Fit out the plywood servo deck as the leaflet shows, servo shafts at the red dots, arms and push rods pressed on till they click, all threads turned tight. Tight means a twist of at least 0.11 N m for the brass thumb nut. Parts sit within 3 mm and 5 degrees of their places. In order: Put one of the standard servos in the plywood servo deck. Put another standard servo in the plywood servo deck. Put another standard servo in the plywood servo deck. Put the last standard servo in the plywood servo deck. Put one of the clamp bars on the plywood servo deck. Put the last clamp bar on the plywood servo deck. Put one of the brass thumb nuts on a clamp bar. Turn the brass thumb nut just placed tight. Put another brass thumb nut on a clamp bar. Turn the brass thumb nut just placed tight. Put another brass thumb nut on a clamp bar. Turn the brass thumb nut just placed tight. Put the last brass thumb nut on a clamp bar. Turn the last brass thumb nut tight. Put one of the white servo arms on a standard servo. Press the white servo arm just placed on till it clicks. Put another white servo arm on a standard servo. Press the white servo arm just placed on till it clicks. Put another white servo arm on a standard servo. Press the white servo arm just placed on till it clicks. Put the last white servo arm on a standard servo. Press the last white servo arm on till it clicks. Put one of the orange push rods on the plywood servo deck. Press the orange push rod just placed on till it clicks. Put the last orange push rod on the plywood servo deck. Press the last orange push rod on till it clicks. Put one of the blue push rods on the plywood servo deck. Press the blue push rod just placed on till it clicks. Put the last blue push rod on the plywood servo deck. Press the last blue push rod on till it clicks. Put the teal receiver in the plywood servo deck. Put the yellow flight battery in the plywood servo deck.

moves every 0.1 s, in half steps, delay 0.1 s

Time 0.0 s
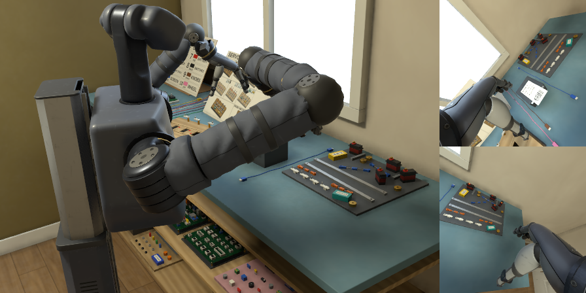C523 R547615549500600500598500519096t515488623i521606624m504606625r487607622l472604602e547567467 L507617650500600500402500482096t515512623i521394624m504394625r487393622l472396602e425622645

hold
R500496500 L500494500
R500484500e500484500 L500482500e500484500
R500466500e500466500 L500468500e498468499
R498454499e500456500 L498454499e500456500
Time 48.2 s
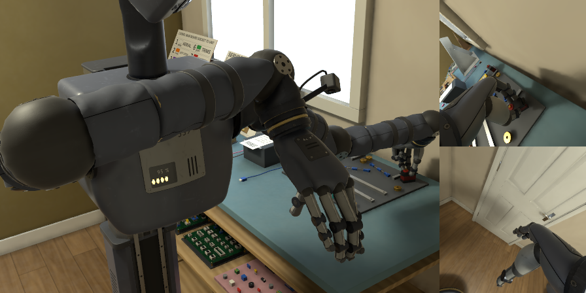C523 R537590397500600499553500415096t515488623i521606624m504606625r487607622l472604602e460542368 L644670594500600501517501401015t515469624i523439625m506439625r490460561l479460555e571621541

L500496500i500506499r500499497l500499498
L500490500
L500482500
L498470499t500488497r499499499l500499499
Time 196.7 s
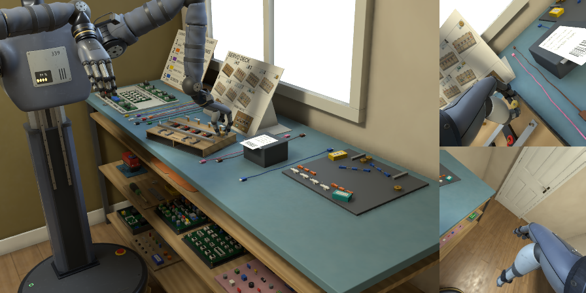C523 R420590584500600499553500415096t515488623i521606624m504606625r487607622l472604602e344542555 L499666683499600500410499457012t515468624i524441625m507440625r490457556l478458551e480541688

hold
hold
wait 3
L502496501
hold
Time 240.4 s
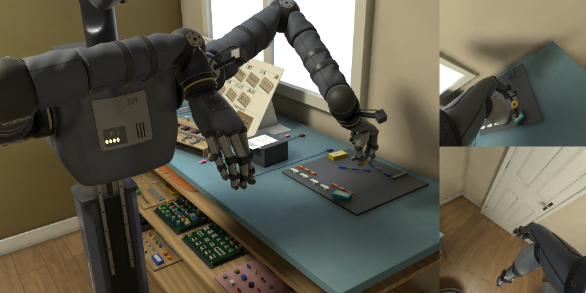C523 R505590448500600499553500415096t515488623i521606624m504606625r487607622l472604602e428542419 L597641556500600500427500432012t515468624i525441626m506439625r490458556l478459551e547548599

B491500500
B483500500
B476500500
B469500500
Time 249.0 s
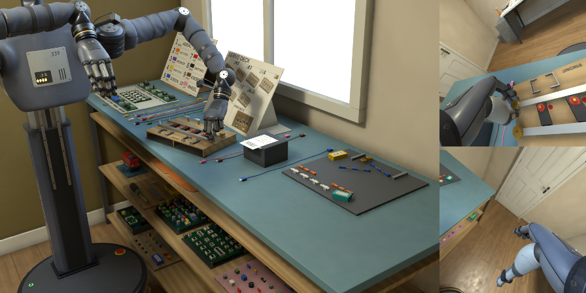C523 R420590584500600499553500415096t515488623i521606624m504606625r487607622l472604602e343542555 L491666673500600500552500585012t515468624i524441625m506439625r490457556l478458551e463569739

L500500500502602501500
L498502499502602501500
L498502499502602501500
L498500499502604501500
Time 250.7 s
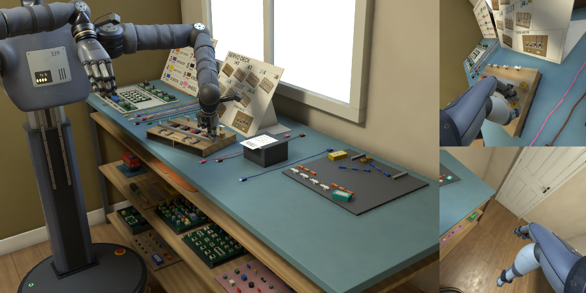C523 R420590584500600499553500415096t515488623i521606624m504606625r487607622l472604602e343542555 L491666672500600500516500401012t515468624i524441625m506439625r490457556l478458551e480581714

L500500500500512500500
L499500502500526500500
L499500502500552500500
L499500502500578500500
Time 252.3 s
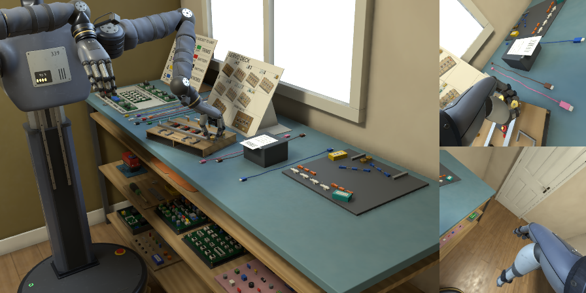C523 R420590584500600499553500415096t515488623i521606624m504606625r487607622l472604602e344542555 L490666673500600501400500495012t516468624i524441626m506439625r490457556l478458551e466570736

L500500500t501484495i498510497
L500498500499496502500t500493498i499504499m500502499
L500498500499486502500t500501500i500499500m500499500
L500500500498470499500t500502500i500498500m500498500
L500500500500438500500t500503500i500497500m500497500
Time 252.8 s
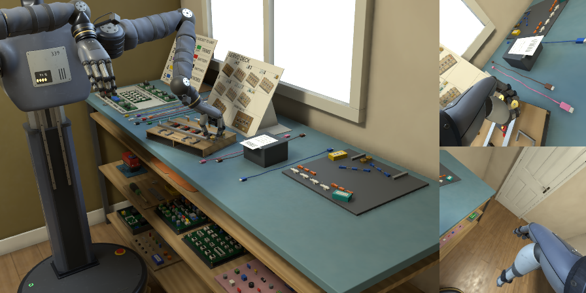C523 R420590584500600499553500415096t515488623i521606624m504606625r487607622l472604602e343542555 L490666673500600500400500490014t515469624i525440626m507439625r490457556l478458551e467570736

L500500500500410500500t500504500i500496500m500496500
L499500497500398500500t500505500i500493499m500495500r500502503l501502502
L499500497502396501500i499495500r500503504l500501503
L499500497502396501500t500501500i499497500r500502507l501502506
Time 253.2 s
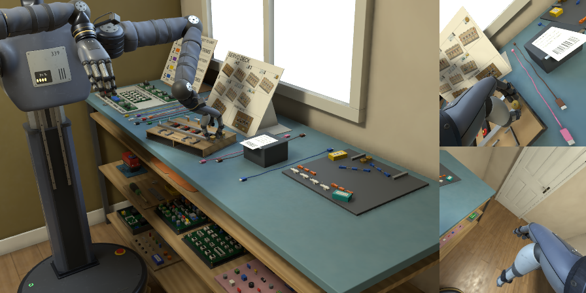C523 R420590584500600499553500415096t515488623i521606624m504606625r487607622l472604602e344542555 L491666673500600499422500437023t515473624i525436626m507434625r490457557l478458551e475576726

L498500499502394501500t500499500l500501503
L500500500500394500500r500500504l500500502
L501500498500394500500r500500502l501501503
L501500498500396500500r500500502
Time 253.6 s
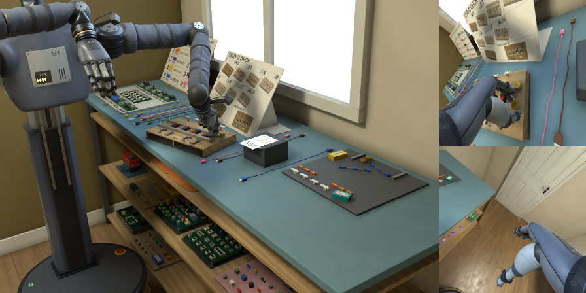C523 R420590584500600499553500415096t515488623i521606624m504606625r487607622l472604602e344542555 L490666673500600500479500402026t515474624i524432626m507432626r490460563l478460556e480581716

L500500500499396502500r500500502
L499500502499396502500l500500501
L501498503500396500500l500500501
L502498501500396500500
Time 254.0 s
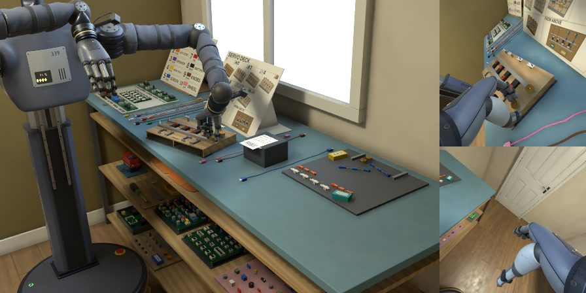C523 R420590584500600499553500415096t515488623i521606624m504606625r487607622l472604602e343542555 L491666672500600500562500421026t515474624i524432626m507432626r490460566l479461559e480581714

L500500500499396502500
L499500502498396499500
L501500503498396499500
Re502500501 L500500504498396499500e471476552
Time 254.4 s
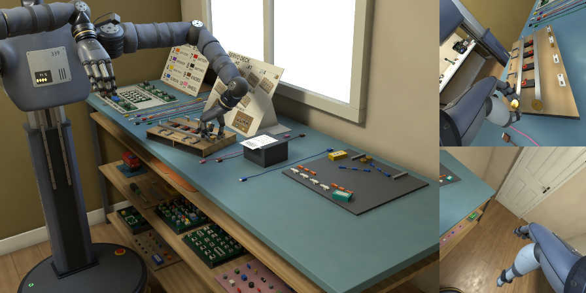C523 R420590584500600499553500415096t515488623i521606624m504606625r487607622l472604602e343542555 L491666672500600501599500487026t515474624i524432626m507432626r490460566l479461560e477579720

L498500503498396499500
L497498501498396499500
L496500502500398500500
L497500501498396499500e448472559
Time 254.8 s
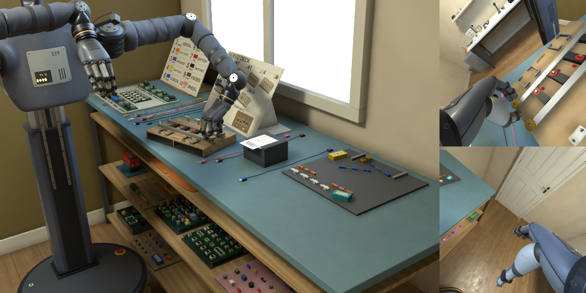C523 R420590584500600499553500415096t515488623i521606624m504606625r487607622l472604602e344542555 L491666673500600501580500561026t515474624i524432626m507432626r490460566l479461560e470573732

L496500502498396499500
L495500501498396499500
L495500501498402499500
L497500498499426497500
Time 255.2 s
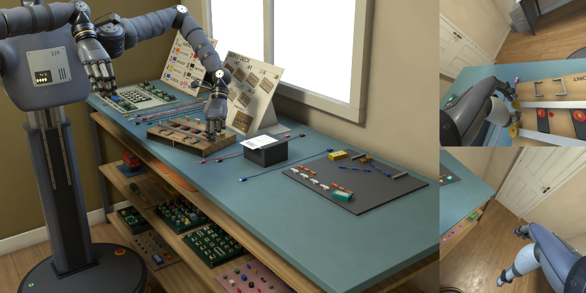C523 R420590584500600499553500415096t515488623i521606624m504606625r487607622l472604602e344542555 L491666673499600501514500599026t515474624i524432626m507432626r490460566l479461560e460566742

L498500496499454497500
L498500496498478499500
hold
hold
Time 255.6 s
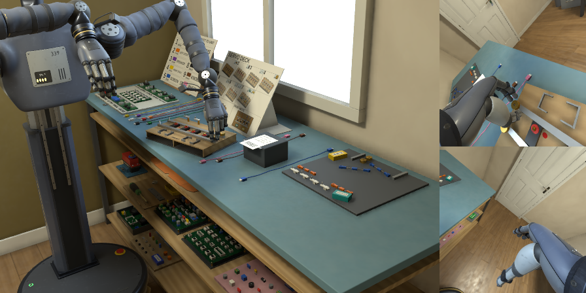C523 R420590584500600499553500415096t515488623i521606624m504606625r487607622l472604602e344542555 L491666672500600500475500597026t515474624i524432626m507432626r490460566l479461560e459559742

hold
hold
L500500500
Lt500495500i500506500m500506500
L500500500500502500500
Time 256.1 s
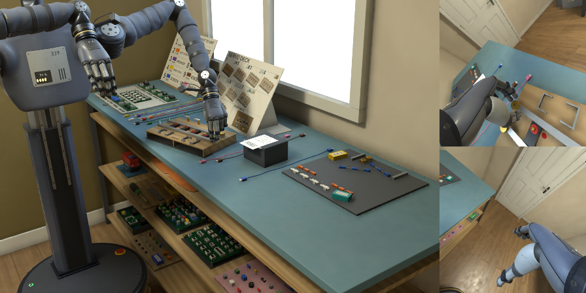C523 R420590584500600499553500415096t515488623i521606624m504606625r487607622l472604602e344542555 L491666672500600499475501597026t515474624i524432626m507432626r490460566l479461560e459559742

L500500500500504500500i500506500m500506500
Lt500496500i500507500m500506500
L500500500500504500500t500501500i500503500m500506500
Lt500497499i499503499m500502499
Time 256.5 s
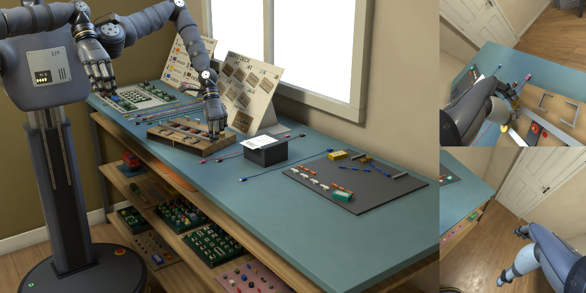C523 R420590584500600499553500415096t515488623i521606624m504606625r487607622l472604602e344542555 L491666673500600499477501597017t515470624i524438626m507438626r490460566l479461560e459560742

L499500502502502501500t501489497i499505498m499504497r500500498l500499498
L499500502502504501500t501482494i498508497m499506496r500500497l501500497
L500500500500508500500t502481494i498510496m499508496
L500500500498514499500i498511496m500509496r500500497l501499497
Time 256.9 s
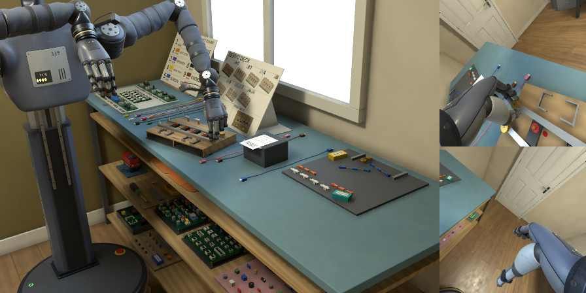C523 R420590584500600499553500415096t515488623i521606624m504606625r487607622l472604602e343542555 L491666673499600500479500598013t515468624i524440626m506440625r490460564l479461558e459560742

L500498500500538500500r500500497l501499498
L500500500501572498500l500500498e511542497
L498500499500596500500t501483494r500500497l500500498
L498498499500604500500
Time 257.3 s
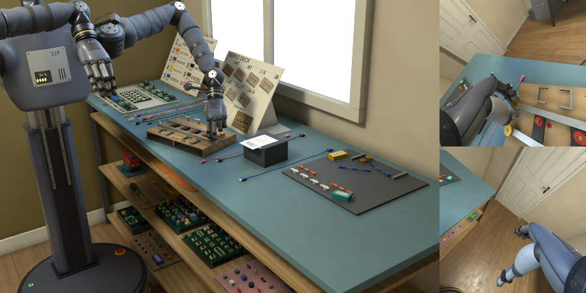C523 R420590584500600499553500415096t515488623i521606624m504606625r487607622l472604602e343543555 L491666673500600500509500600012t516468624i524440625m506441625r490460561l479460555e460565743

L500500500502606501500r500499497l500499498
L498498499502606501500
L498498499500606500500
L497500501500606500500r500499498l500499498
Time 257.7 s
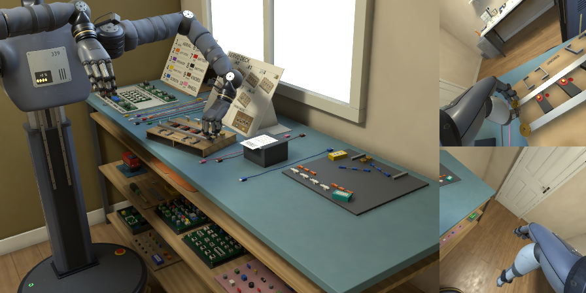C523 R420590584500600499553500415096t515488623i521606624m504606625r487607622l472604602e343543555 L491666673500600500576500564012t516468624i524440625m506441625r490459558l479460553e469572733

L499498502502606501500
L499498502503606499500
L500500500503604499500r500499499
L499498502502604501500
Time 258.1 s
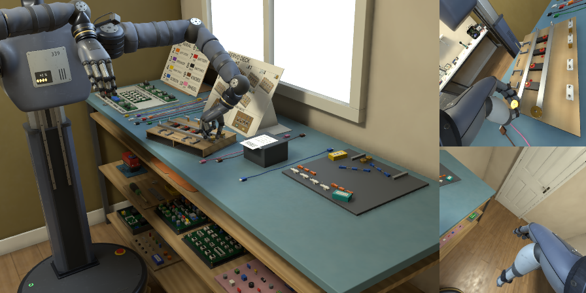C523 R420590584500600499553500415096t515488623i521606624m504606625r487607622l472604602e343543555 L491666673500600499600500501012t516468624i524440625m506440625r490458556l478459551e477578721

L499498502500606500500e518508466
L499500502501606498500
L500498500501604498500
L500498500502604501500
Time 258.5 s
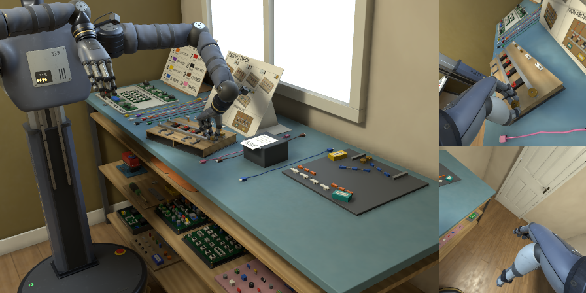C523 R420590584500600499553500415096t515488623i521606624m504606625r487607622l472604602e344542555 L491666673500600500564500423012t515468624i524441625m506441625r490458556l478459551e480580714

L500498500500604500500
L500498500500604500500
L500498500501604498500t500482494i498509497r499499500
L500498500501606498500
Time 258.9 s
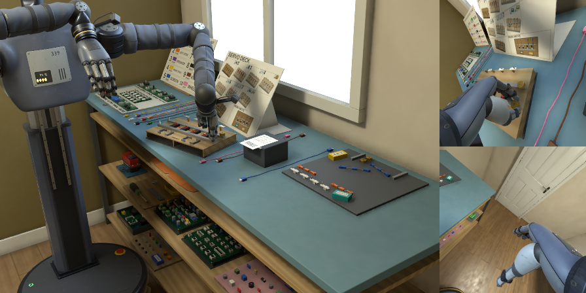C523 R420590584500600499553500415096t515488623i521606624m504606625r487607622l472604602e344542555 L491666673500600500492500400012t515468624i524441625m506441625r490458556l478459551e480581715

L500498500500606500500
L500498500500604500500
L500498500498604499500e462472566
L500498500498606499500
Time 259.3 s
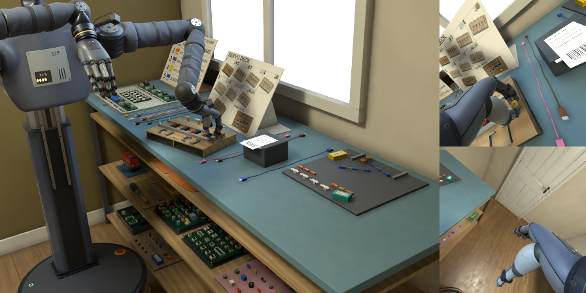C523 R420590584500600499553500415096t515488623i521606624m504606625r487607622l472604602e344542555 L491666673500600500424500435012t515468624i524441625m506441625r490457556l478459551e475577724

L500498500498590499500
L499498502500562500500e464472544
L500498500500534500500
hold
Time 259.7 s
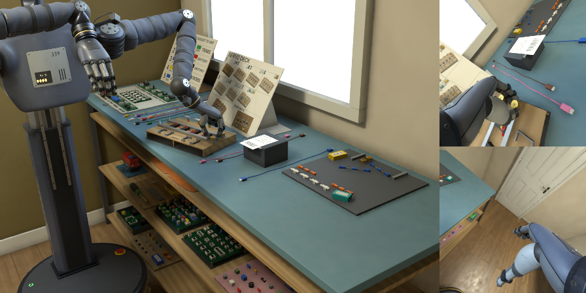C523 R420590584500600499553500415096t515488623i521606624m504606625r487607622l472604602e343542555 L490666673500600500400500494012t515468624i524440626m506440625r490457556l478459551e467570736

hold
hold
L500498500t500491497i499505498m500504498
L499496502500496500500t500499500i500499500m500501500
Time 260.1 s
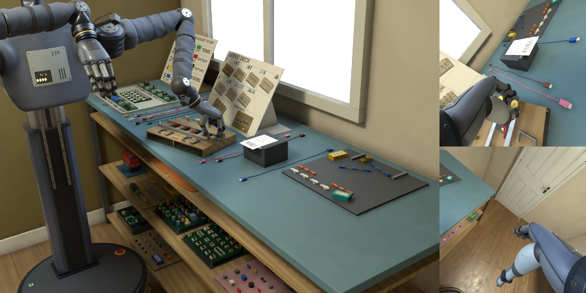C523 R420590584500600499553500415096t515488623i521606624m504606625r487607622l472604602e344542555 L490666673500600500400500499012t515468624i524440626m506440625r490457556l478459551e465570737

L497496501500484500500t500501500i500498500m500499500
L498498499500470500500t500503500i500498500m500497500
L500498500500440500500t500504500i500497500m500497500
L501500498500412500500t500505500i499494500m500495500r500501502l500501501
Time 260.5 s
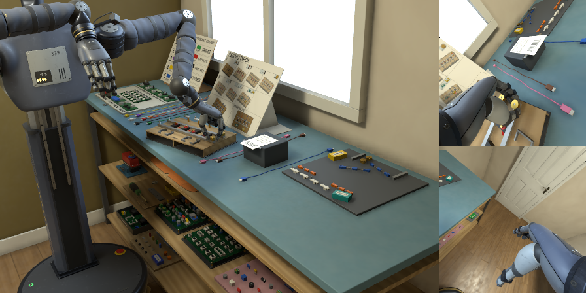C523 R420590584500600499553500415096t515488623i521606624m504606625r487607622l472604602e344542555 L490666673500600500402500483017t515470624i525437626m506438626r490457556l478459551e467571736

L499500497500400500500r500500504l501502505
L499500497500396500500t500501500i499497499r500501504l500501504
L500500500502396501500r501503504l501502504
L500500500502396501500r500502504l500501504
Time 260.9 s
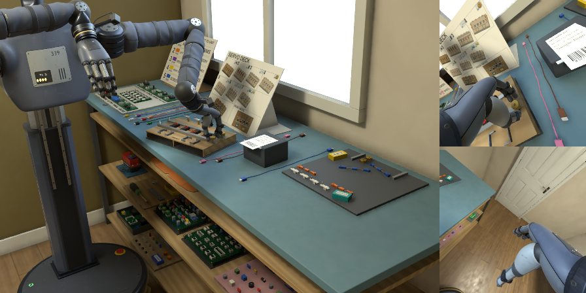C523 R420590584500600499553500415096t515488623i521606624m504606625r487607622l472604602e344542555 L490666672501600499439500421026t515474624i524432625m506433626r490458560l478460555e476577723

L500500500502396501500r500501504l501501504
L501500498500396500500r500499503l500499503
L501500498500398500500r500500502l501500502
L500500500499398502500r500500502
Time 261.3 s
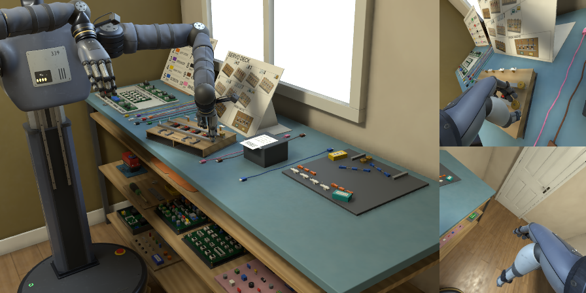C523 R420590584500600499553500415096t515488623i521606624m504606625r487607622l472604602e344542555 L491666672501600500511500401025t515474624i523432625m506433626r490459564l478461559e480581715

L500498500499398502500
L501498503500398500500
L501500503500398500500
L501500503500398500500
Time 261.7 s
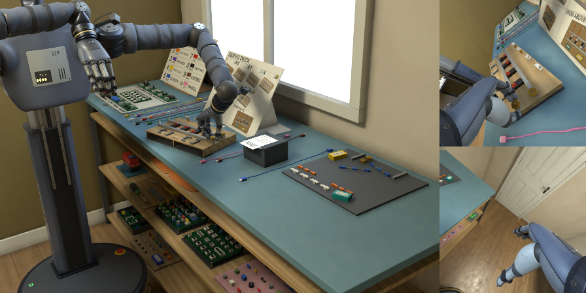C523 R420590584500600499553500415096t515488623i521606624m504606625r487607622l472604602e344542555 L491666672501600500577500436025t515474624i523432625m506433626r490459566l479461560e480581715

L499500502499398502500
L499500502498398499500
L499500502498398499500
Re498500499 L499498502498398499500e466478556
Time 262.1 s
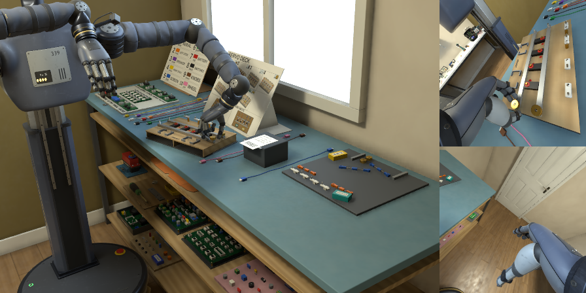C523 R420590584500600499553500415096t515488623i521606624m504606625r487607622l472604602e344542555 L491666672500600501600500507025t515474624i523432625m506433626r490459566l479461560e477578722

L499498502498398499500
L497500501498398499500
L497502505500398500500
L496500502498398499500
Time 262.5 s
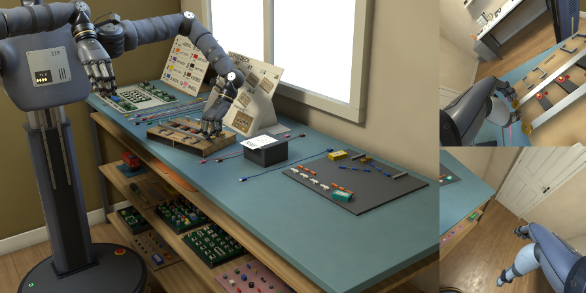C523 R420590584500600499553500415096t515488623i521606624m504606625r487607622l472604602e343542555 L491666673500600501568499574025t515474624i523432625m506433626r490459566l479461560e469573733

L497500501498398499500e449466549
L496500500498402499500
L496500500498426499500
L497500498499454497500
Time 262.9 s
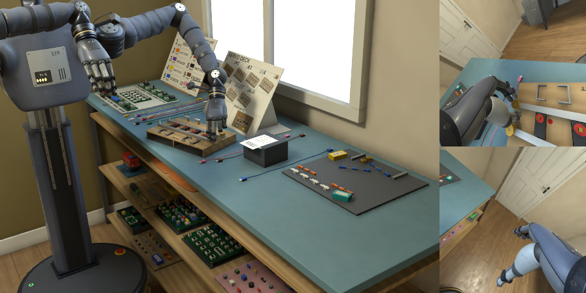C523 R420590584500600499553500415096t515488623i521606624m504606625r487607622l472604602e344542555 L491666673499600500501500600025t515474624i523432625m506433626r490459566l479461560e460565743

L498500499499478497500
L498500499
L498500499
L498500499500502500500
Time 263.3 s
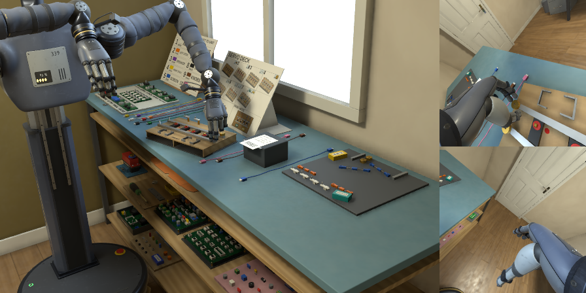C523 R420590584500600499553500415096t515488623i521606624m504606625r487607622l472604602e344542555 L491666673500600500486500599025t515474624i523432625m506433626r490459566l479461560e458562743

hold
hold
Lt500497500i500502500m500505499
L500500500500502500500t500496500i500503500m500506499
L500500500500504500500t500496500
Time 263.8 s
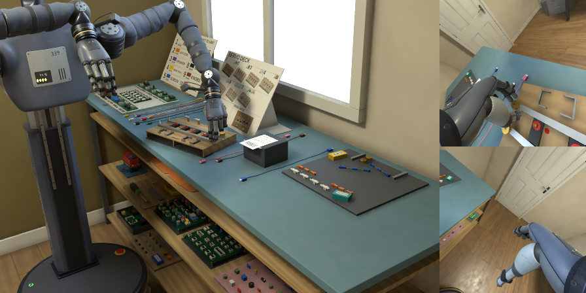C523 R420590584500600499553500415096t515488623i521606624m504606625r487607622l472604602e344542555 L491666673500600500487500599023t515472624i523433625m506435625r490459566l479461560e459562743

L500500500500504500500t500496500i500503500m500505500
L498500499500504500500t500496500i500503500m500504500
Lt500501500i500503500m500499500
L499500502500502500500i500503501m500499500
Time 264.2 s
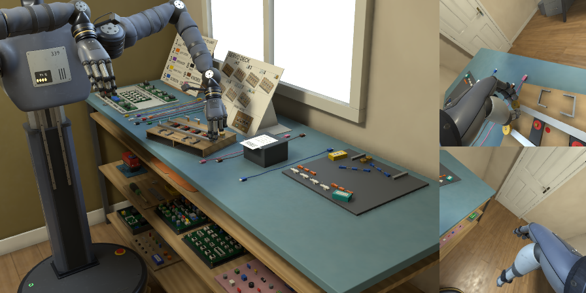C523 R420590584500600499553500415096t515488623i521606624m504606625r487607622l472604602e343542555 L491666673500600500490500599016t515470625i523437625m506440625r490459566l479461560e459562743

L499500502500504500500i500503501
L500500500500512500500t500499500i501500500e497512505
L500500500500524500500t501492498i500503498m500504498r500500499l500499499
L500500500502554501500t501486496i499505497m500506497r500500497l500500497
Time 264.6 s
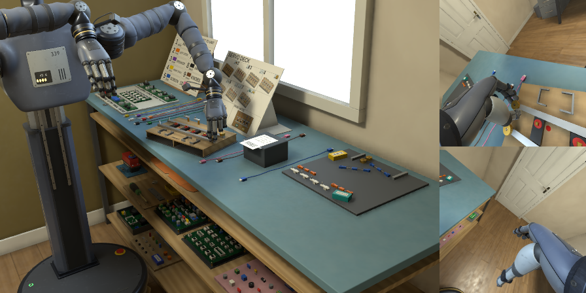C523 R420590584500600499553500415096t515488623i521606624m504606625r487607622l472604602e343543555 L491666673500600500497500600017t515471624i524438626m506438625r490459566l479461560e458564743

L500500500502584501500t501484495i498507498m499508497l501500497
L500500500500598500500r500500497l501500497
L498500499500602500500t501484495i499507498m499508497r500500497l501499497
L498500499500602500500i499508497
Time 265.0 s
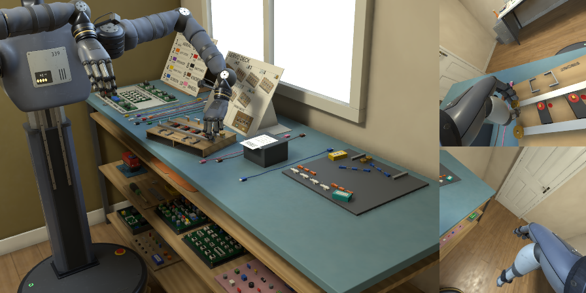C523 R420590584500600499553500415096t515488623i521606624m504606625r487607622l472604602e343543555 L491666673500600500555500584013t516468624i523439625m506440625r490459563l479461556e464570739

L498500499502602501500r500500497l500500498
L498500499502602501500i499506498r500500497l500500498
L498498499502602501500
L498498499502602501500t500483495r500499497l500499498
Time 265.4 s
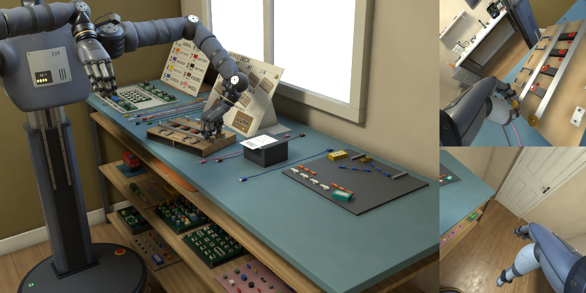C523 R420590584500600499553500415096t515488623i521606624m504606625r487607622l472604602e343543555 L491666673500600499597500523012t516468624i524440625m505440625r490460559l479460553e474575727

L497500501501602498500
L497500501501602498500
L497500501503602499500e519508465
L497500501503602499500r499499499l500499499
